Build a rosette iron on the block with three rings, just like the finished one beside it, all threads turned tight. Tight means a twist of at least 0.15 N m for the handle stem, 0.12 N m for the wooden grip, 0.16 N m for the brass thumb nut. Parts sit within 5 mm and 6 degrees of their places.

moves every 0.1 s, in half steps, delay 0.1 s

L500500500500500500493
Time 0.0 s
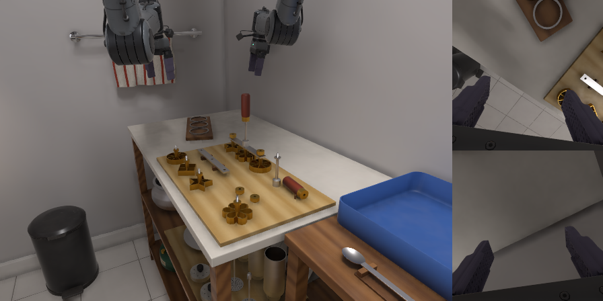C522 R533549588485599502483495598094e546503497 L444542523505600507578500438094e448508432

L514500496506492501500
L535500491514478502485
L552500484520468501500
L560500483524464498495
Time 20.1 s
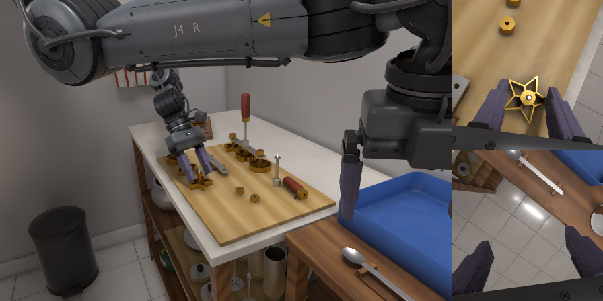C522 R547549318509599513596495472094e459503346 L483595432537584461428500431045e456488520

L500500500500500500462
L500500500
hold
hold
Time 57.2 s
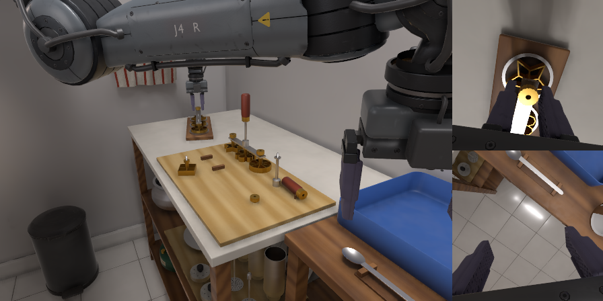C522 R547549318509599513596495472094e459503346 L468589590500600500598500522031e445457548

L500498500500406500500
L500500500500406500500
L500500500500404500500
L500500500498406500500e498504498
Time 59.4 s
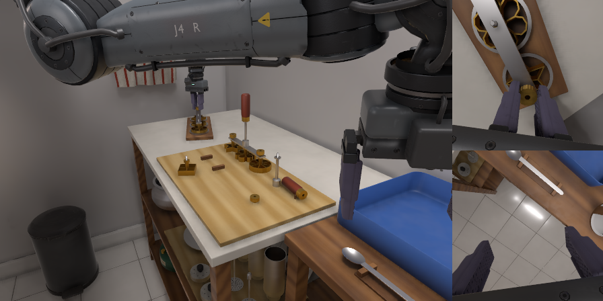C522 R547549318509599513596495472094e459503346 L468588590500600500415500553022e439463547

L500508498502608500500e515492504
L500508498500610500500e514496500
L500508498500610500500
L500508498502610500500
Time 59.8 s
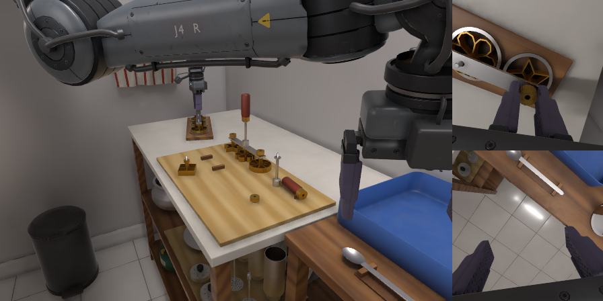C522 R547549318509599513596495472094e459503346 L468588590500600500488500599022e441460548

L500508498502612500500
L500508498500612500500
L500508498500610500500
L500508498502610500500
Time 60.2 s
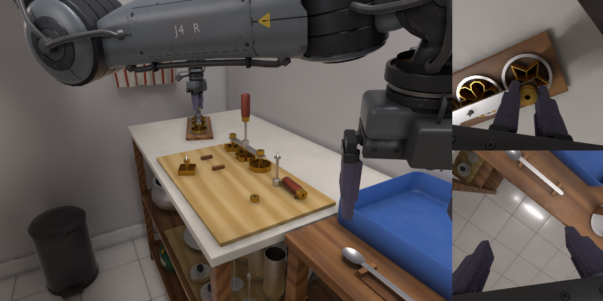C522 R547549318509599513596495472094e459503346 L469588590500600500558500582022e443459549

L500508498502610500500
L500508498500610500500e519498495
L500508498500610500500e519498493
L500508498500612500500e509502493
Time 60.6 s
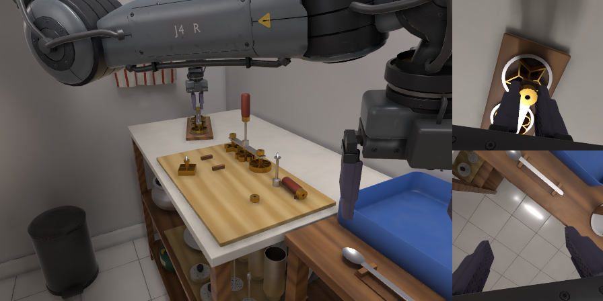C522 R547549318509599513596495472094e459503346 L469588590500600500599500513022e446457549

L500508498500612500500e503506495
L500508498502586500500e502506498
L500508498500540500500
L500508498500510500500
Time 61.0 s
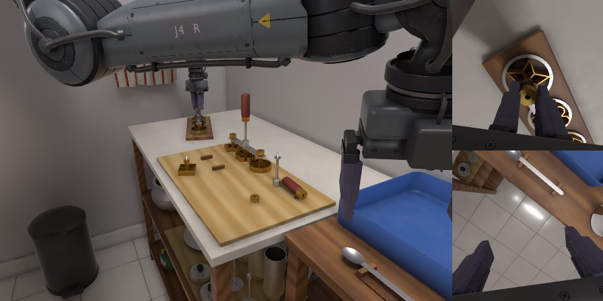C522 R547549318509599513596495472094e459503346 L469589590500600500579500438022e447457548

hold
hold
L500508498500502500510
L500508498500502500508
hold
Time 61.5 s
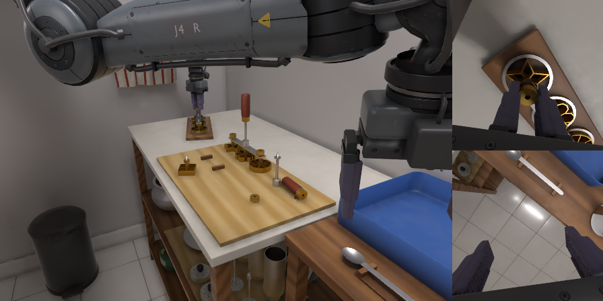C522 R547549318509599513596495472094e459503346 L469589590500600500578500437022e447457548

hold
hold
hold
L500498502500476500500
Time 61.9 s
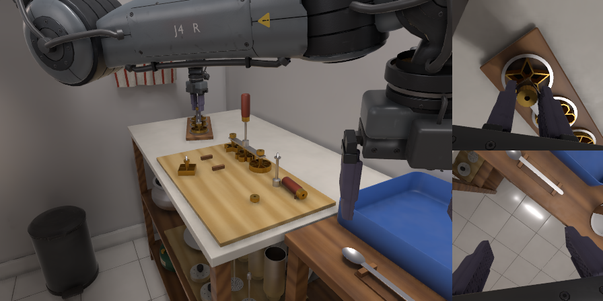C522 R547549318509599513596495472094e459503346 L469590589500600500577500437030e447458548

L500498500500436500500
L500500500500412500500
L500498500500404500500
L500496500500402500500
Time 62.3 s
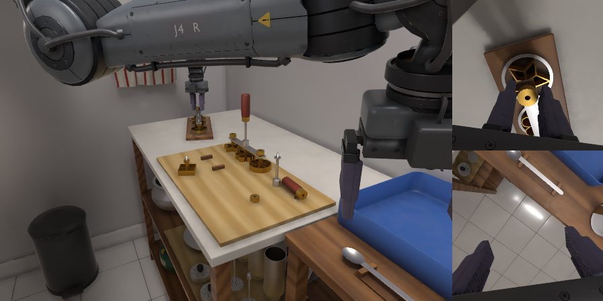C522 R547549318509599513596495472094e459503346 L469589590500600499596500473030e445458548

L498496500500402500500
L498498500500402500500
L500500500500402500500
L500500500500402500500
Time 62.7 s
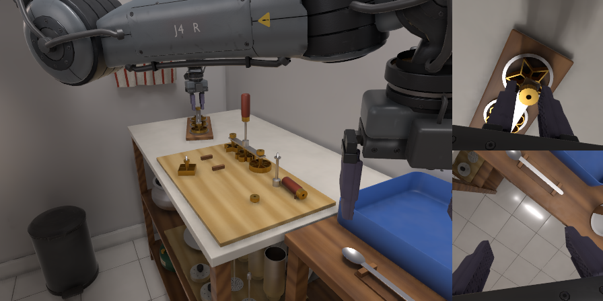C522 R547549318509599513596495472094e459503346 L468589590501600500589499546030e442459549

L500498500498402500500
L500498500498404500500e498504498
L500500500500404502500
L502500500500402500500
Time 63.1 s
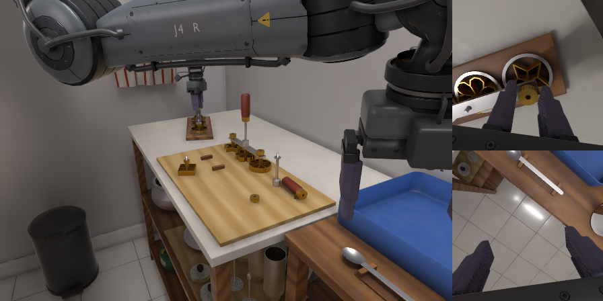C522 R547549318509599513596495472094e459502346 L468588590501600500524500597030e441460548

L500502500500402500500
L498500500500402500500
L502500498498402500500
L500500500500402500500
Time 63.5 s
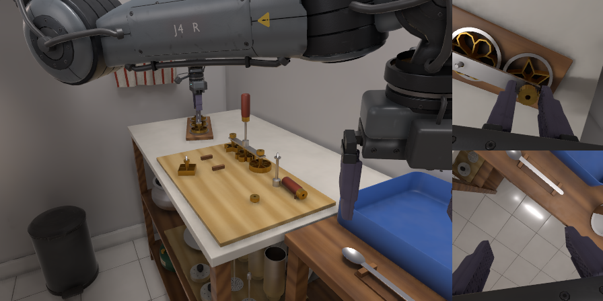C522 R547549318509599513596495472094e459502346 L468588590500600500451500587030e439463547

L502500500500404500500
L500500500500402500500e496508499
L500500500500402500500
L500500500500426500469
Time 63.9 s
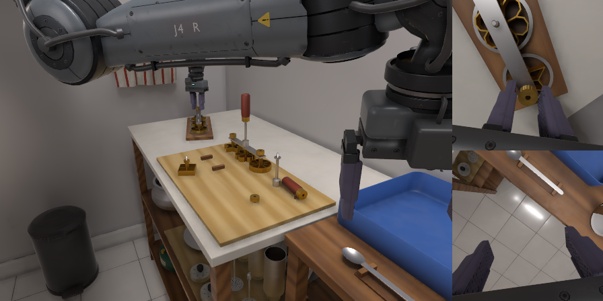C522 R547549318509599513596495472094e459503346 L469588590500600500408500539030e437465547

L498500500498464500500
hold
hold
L500500500
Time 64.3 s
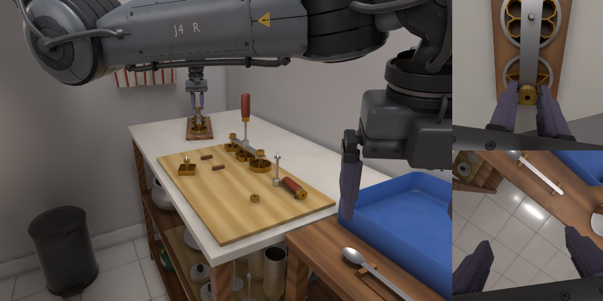C522 R547549318509599513596495472094e459503346 L469588590500600499400500505023e437466546

hold
L500502500
L500506500
L500508500502526500500
L500508500502570500500
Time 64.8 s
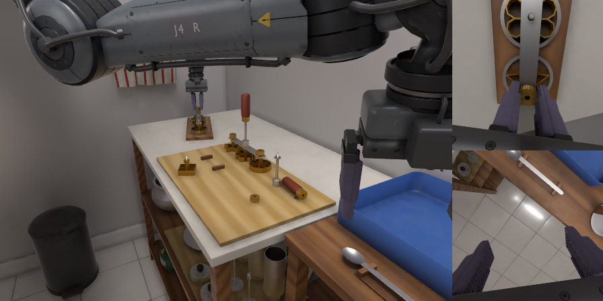C522 R547549318509599513596495472094e459503346 L469588590500600499400500505022e437466546

L500508500502600500500
L500508500502608500500
L500508498500610500500
L502508498500610500500
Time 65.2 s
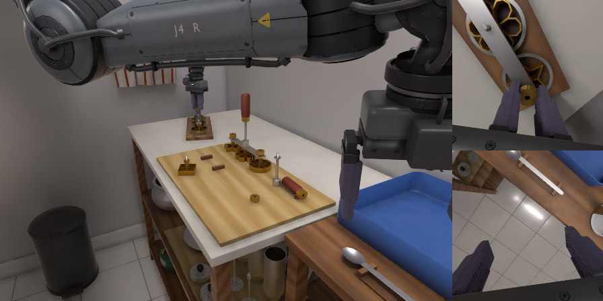C522 R547549318509599513596495472094e459503346 L468588590500600500431500572022e439463547

L502508498500610500500
L502508498500612500500
L502508498500612498500e514490502
L502508498500610498500
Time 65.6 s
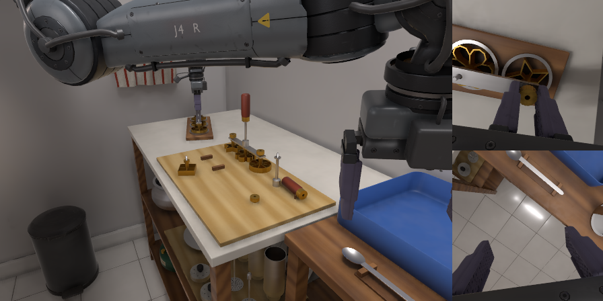C522 R547549318509599513596495472094e459503346 L468588590500600500497500600022e440462548

L502508498502610500500
L501508496502610500500
L501508496500610500500
L501508496500612500500
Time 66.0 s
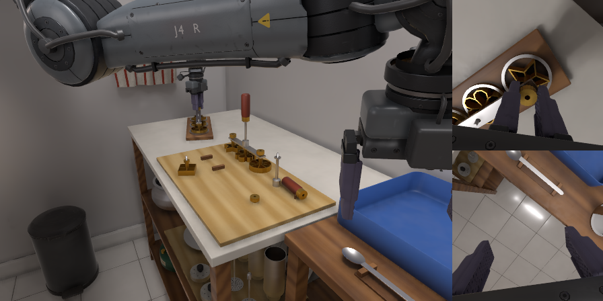C522 R547549318509599513596495472094e459503346 L468589590500600500572500570022e442459549

L501508496500612500500
L499508496500610500500
L499508496500610498500
L499508496500612500500
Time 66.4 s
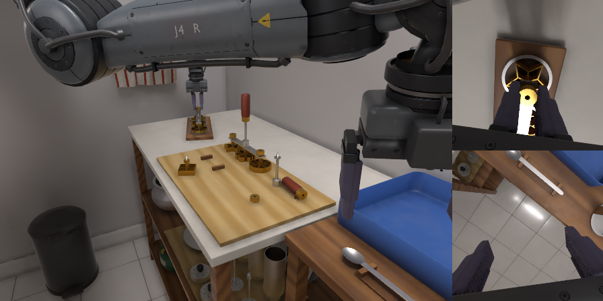C522 R547549318509599513596495472094e459503346 L469589590500600500600500493022e445458549

L499508496500612500500
L499508496500610500500
L497508496500586500500
L497506496500542500500
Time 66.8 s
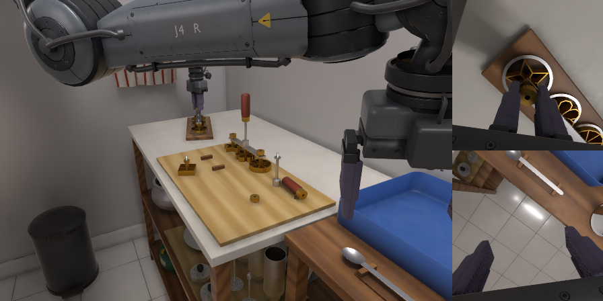C522 R547549318509599513596495472094e459503346 L469589590500600500562500422022e447457548

hold
L497506496500502500500
hold
L497506496500500500510
L497506496500500500509
hold
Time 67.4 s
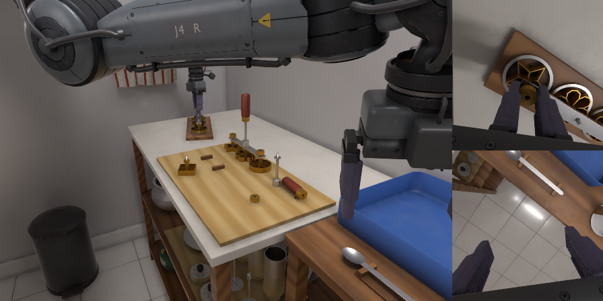C522 R547549318509599513596495472094e459503346 L469589590501600500547500412022e448456548

hold
hold
hold
L502500502500478500500
